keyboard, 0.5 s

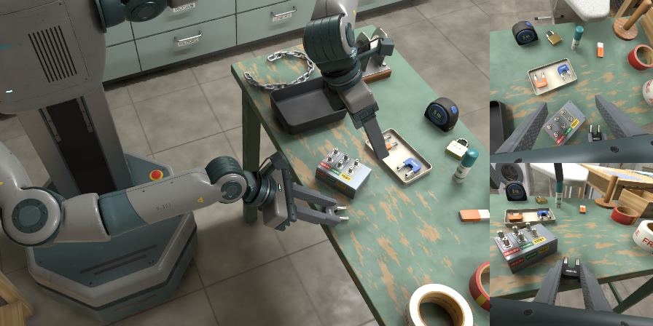R 180 888 540, 84 54 6, 7 -1 -100, 34. L 253 763 641, 44 90 -8, 25 -20 -95, 94. Camera 905, 0 80 60, 100 0 0

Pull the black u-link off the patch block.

R> f2 w1 z17 L> a1 f1 s3 q1 j1
